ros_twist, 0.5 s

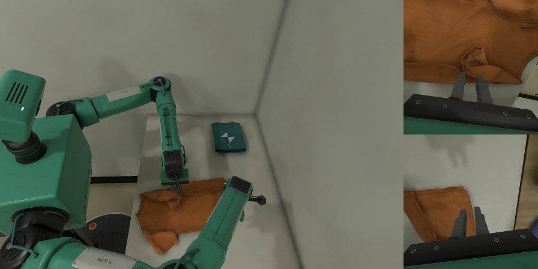R 652 -174 141, -1 1 -100, -8 -100 -1, 16. L 464 4 111, 1 1 -100, -99 12 -1, 22. Base. Camera 428 -515 1018, 18 66 -73, 97 -22 4

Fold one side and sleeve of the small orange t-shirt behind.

right_twist: {linear: {x: 0.000, y: 0.000, z: 0.000}, angular: {x: 0.00, y: 0.00, z: 0.00}}
right_gripper: {position: 0.016}
left_twist: {linear: {x: -0.001, y: -0.008, z: -0.010}, angular: {x: 0.01, y: 0.01, z: -0.57}}
left_gripper: {position: 0.022}
cmd_vel: {linear: {x: 0.000, y: 0.000}, angular: {z: 0.000}}
